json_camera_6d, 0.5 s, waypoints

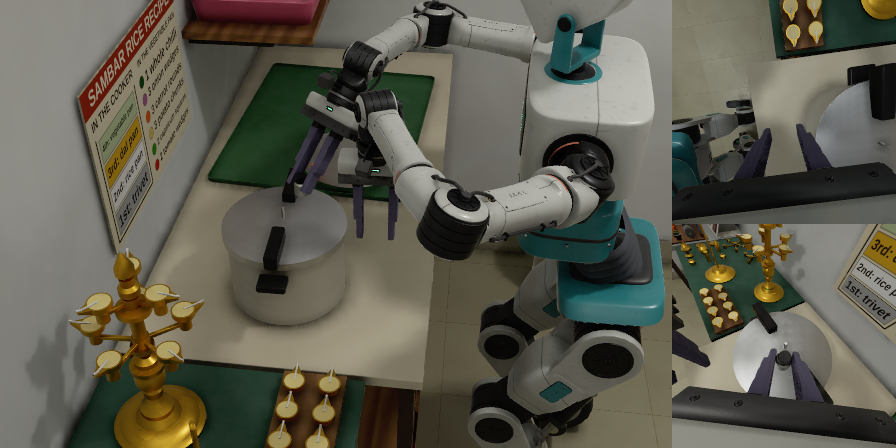R -67 -79 1626, -46 88 14, -68 -45 59, 28. L 73 12 1563, 2 78 62, -99 -6 12, 46. Base. Camera 1190, -3 -78 -62
{"right": {"position": [-0.067, -0.079, 1.626], "rotation": [-0.580, -0.171, -0.796, -0.675, -0.445, 0.588], "gripper": 0.028}, "left": {"position": [0.073, 0.012, 1.563], "rotation": [-0.132, 0.617, -0.776, -0.991, -0.063, 0.118], "gripper": 0.046}, "base": [0.000, 0.000, 0.000]}

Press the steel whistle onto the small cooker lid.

{"right": {"position": [-0.082, -0.069, 1.615], "rotation": [-0.586, -0.172, -0.792, -0.671, -0.444, 0.593], "gripper": 0.000}, "left": {"position": [0.074, 0.012, 1.562], "rotation": [-0.131, 0.617, -0.776, -0.991, -0.062, 0.118], "gripper": 0.046}, "base": [0.000, 0.000, 0.000]}
